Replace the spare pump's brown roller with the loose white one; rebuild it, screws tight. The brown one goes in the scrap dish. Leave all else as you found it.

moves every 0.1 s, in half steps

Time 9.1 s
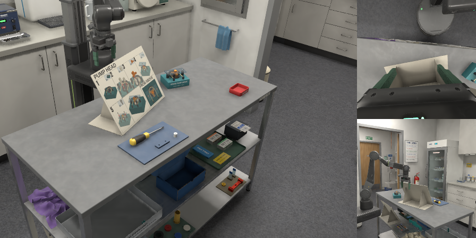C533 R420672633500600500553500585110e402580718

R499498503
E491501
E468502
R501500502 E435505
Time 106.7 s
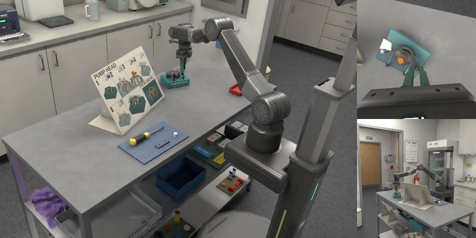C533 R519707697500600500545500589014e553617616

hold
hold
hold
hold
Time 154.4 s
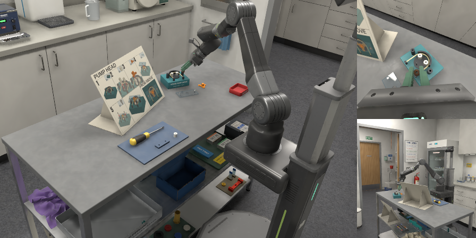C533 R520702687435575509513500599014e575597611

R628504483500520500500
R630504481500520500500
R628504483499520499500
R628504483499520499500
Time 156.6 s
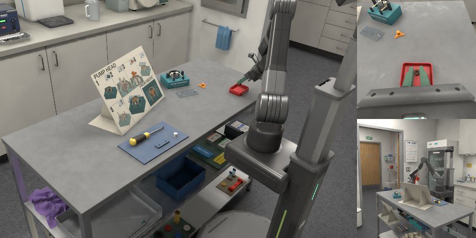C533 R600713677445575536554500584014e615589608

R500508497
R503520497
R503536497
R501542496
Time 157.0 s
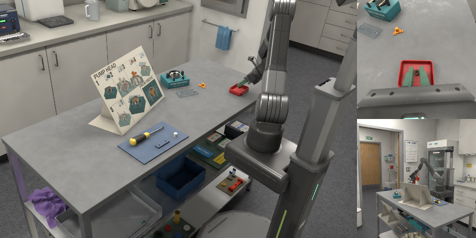C533 R600717677445575536554500584014e616592610

R501534496
R500520497
R500508497
hold
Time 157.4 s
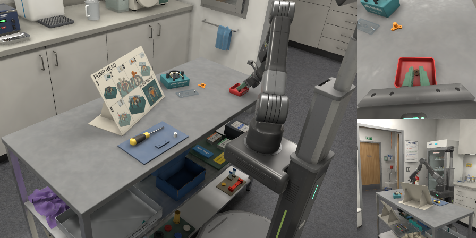C533 R600723677445575536554500584014e617595614

hold
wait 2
R499500499500502500516
hold
R500500497500500500500
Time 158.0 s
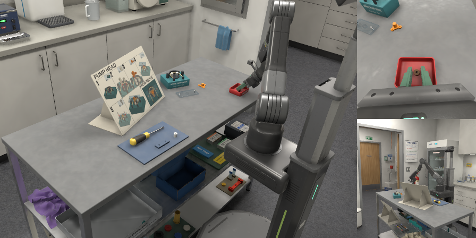C533 R600723677445575536555500584030e617595614

hold
hold
hold
R499490499
R499480499
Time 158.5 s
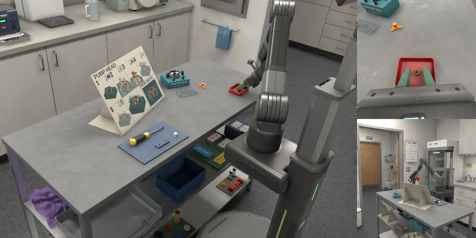C533 R600722677445575536555500584030e617595613

R500468497
R498460496
R482460475500492500504
R454474438499480499500
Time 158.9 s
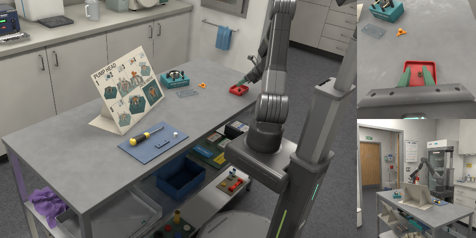C533 R597714674443575533551500586030e615590608

R433484410500472497500
R423490398500466497500
R418492397499464499500
R414494398497464497500
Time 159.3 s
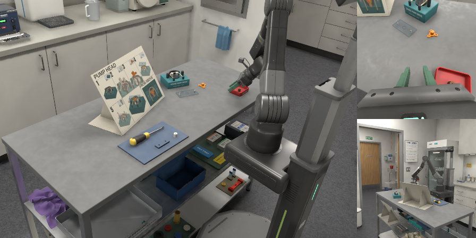C533 R583712655439577521532500595034e608584601

R412494401499464499500
R409494404500466497500
R405496409500466497500
R398496413499466499500
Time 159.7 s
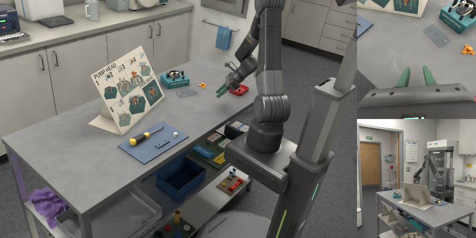C533 R561712633438578503504500600034e596579594

R397498417499466499500
R394498420500466497500
R394496420500466497500
R399496417499466499500
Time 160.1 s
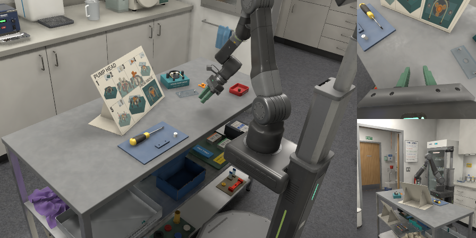C533 R538711616441580487479500598034e582578588

R409498413500466500500
R417498407500466500500
R427496399501466499500
R437496392501466499500
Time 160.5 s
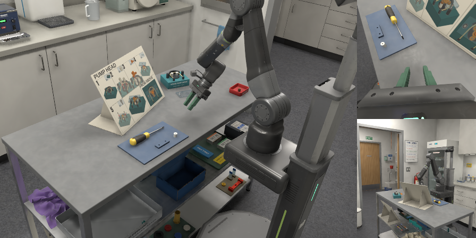C533 R523711598446581475458500591034e571577579

R448498386501468499500
R457498378500468500500
R464496374500468500500
R469496372501468499500
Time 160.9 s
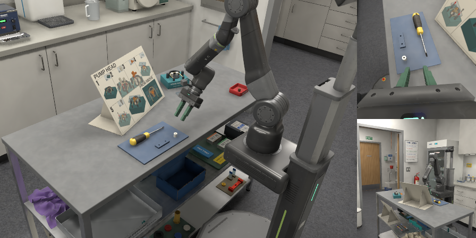C533 R513711572455581464437500578034e563576567

R475502392501472499500
R485512423499480499500
R491516459497490500500
R497508486
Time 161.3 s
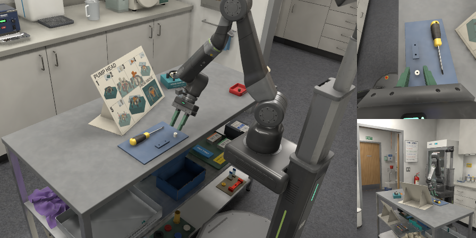C533 R508713555462582457426500567034e557576559

hold
R503498500500500500500
hold
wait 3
R503500500
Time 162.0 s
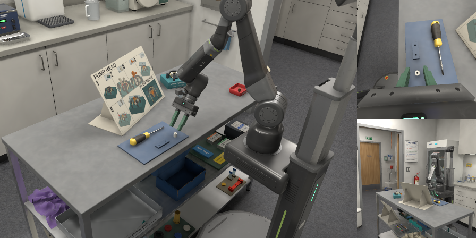C533 R508713555462582457426500567034e557577559

R504500501
hold
hold
hold
R499510499
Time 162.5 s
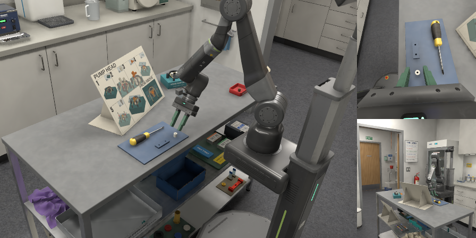C533 R509713555462582457426500567034e557577559

R497522497
R499528499
R501526499
R503524500
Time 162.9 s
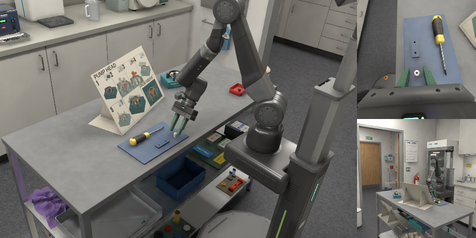C533 R508719554462582457426500567034e552580562

R503522500
R501514499
R501504499
hold
R503498500501498501466
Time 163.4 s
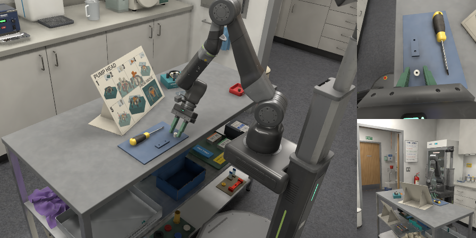C533 R508722554462582457426500567034e549582563

hold
R503498500500500500500
hold
hold
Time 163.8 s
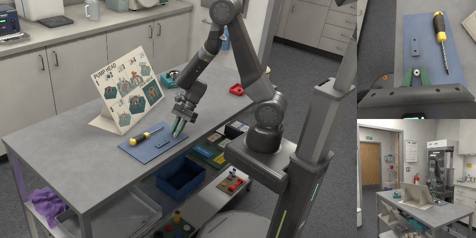C533 R508722554462582457426500567015e549582563

hold
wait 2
R500480500
R500458503
R503450514500504500500
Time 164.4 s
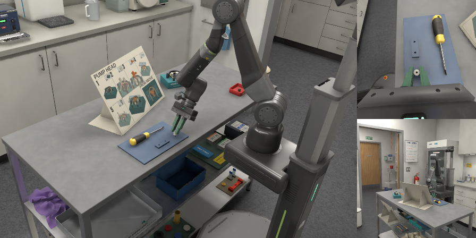C533 R508719555462582457426500567015e553579561

R503454535500508500500
R501460572500514500500
R500462606500520500500
R499464622500524500500
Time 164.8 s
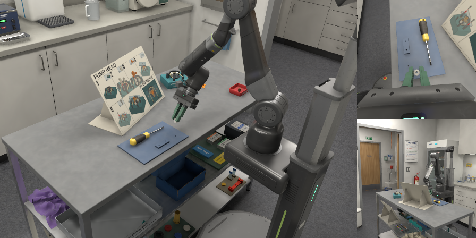C533 R508709569458582461433500574015e562575564

R500466623501524501500
R500472623501524501500
R500478626500526500500
R500486626500526500500
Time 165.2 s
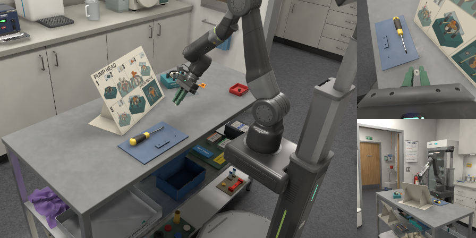C533 R508702596451582469447500585015e567576572

R500490626501524501500
R500494626503524500500
R500496626501526499500
R500498626500526500500
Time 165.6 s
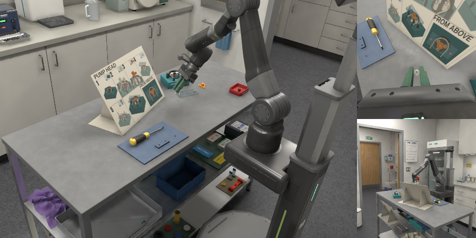C533 R508701624447582479464500593015e567580583

R500500626501526501500
R500500626501526501500
R500498626501526501500
R500498626501526499500
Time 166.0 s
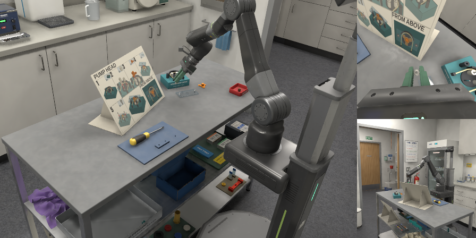C533 R508701651443582489482501598015e567587595

R500498626501526499500
R500496626501526501500
R500498623501524501500
R499506598503520500500
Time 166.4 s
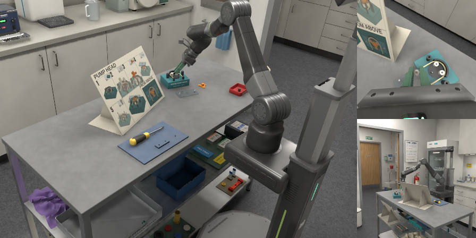C533 R508701676443582498498501600015e566597607

R499512565503514500500
R498506531501508501500
hold
hold
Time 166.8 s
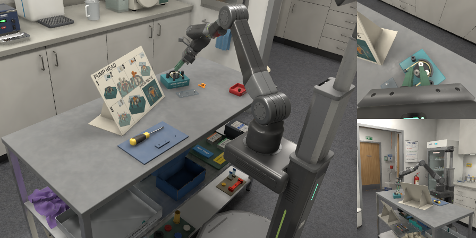C533 R508703688443582504507500600015e566602612

hold
R500500497
R500500497
R498500496
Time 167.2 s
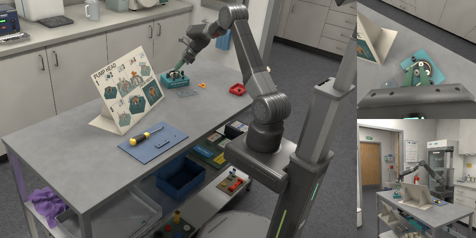C533 R508703688443582504507500600015e566602612

hold
R498498496
hold
hold
hold
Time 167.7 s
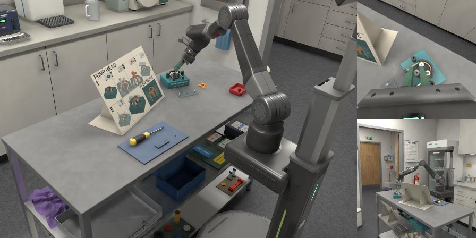C533 R508703688443582504507500600015e566602611

R503504497
R503512497
R503514497
R501510499
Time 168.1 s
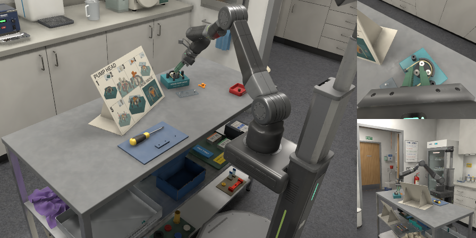C533 R508705688443582504507500600015e565603612

R501508499
R500508497
R500504497
hold
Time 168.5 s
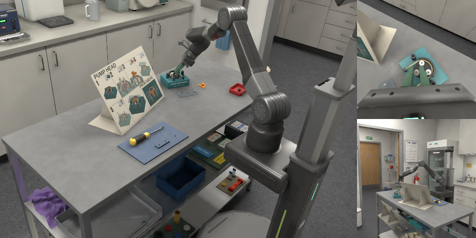C533 R508707688443582504507500600015e565604613

hold
hold
hold
R500496497
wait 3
R501508499
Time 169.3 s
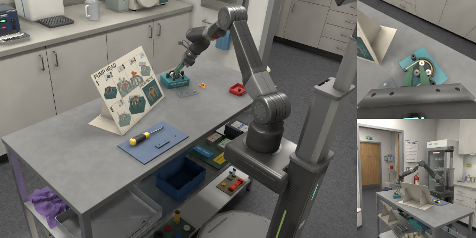C533 R508707688443582504507500600015e565603613

R501518499
R501522499
R500518497
R500510497
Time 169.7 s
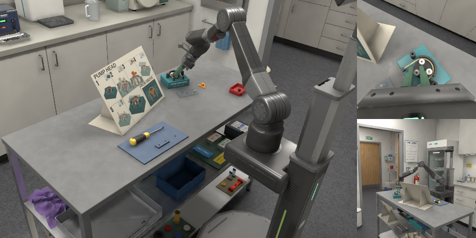C533 R508711688443582504507500600015e565606614

hold
hold
R501498499501500499510
R501498499501500499508
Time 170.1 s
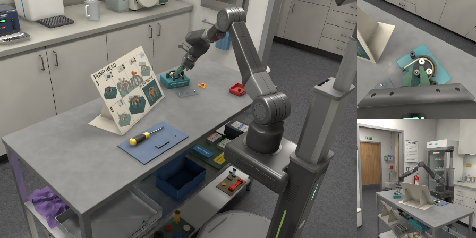C533 R508711688443582504507500600015e564606614

hold
hold
R500496497
R500486497
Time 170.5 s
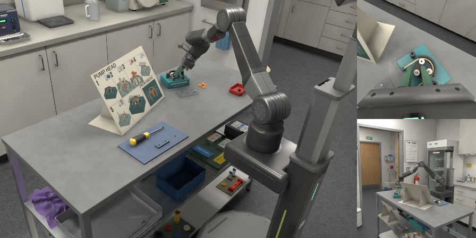C533 R508711688443582504507500600023e564606614

R500472497
R506454497
R518444498500502503511
R561458499502508504500
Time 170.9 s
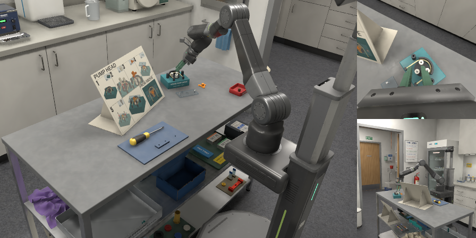C533 R509703688442582504507500600023e567601611

R603480501500514506500
R626492500500518508500
R627498498502518507500
R613512499500516506500
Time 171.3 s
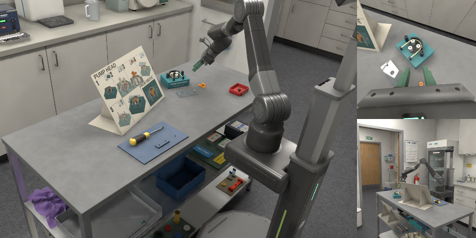C533 R537701688439578513521500598034e581593609

R590528497500512506500
R555552499
R524566498500502500500
R506562497
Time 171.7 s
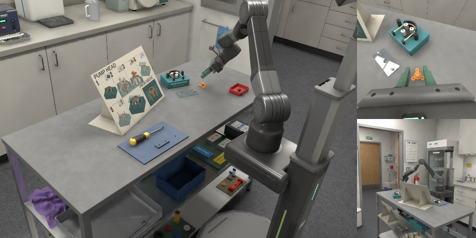C533 R547712688438577516525500597034e587597614

R500540497
R500518497
hold
hold
hold
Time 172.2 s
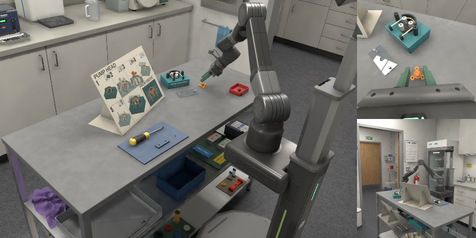C533 R547716688438577516525500597034e587600617

R500508497
R500520497501502501500
R500526497
R500522497
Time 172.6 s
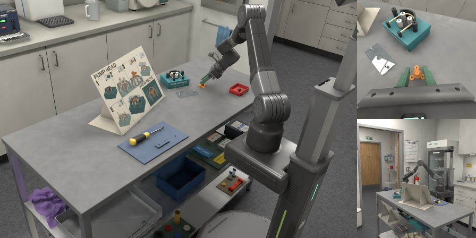C533 R547721688438577517526500597034e587602619

R500520497
R500518497
hold
R501500499501500499500
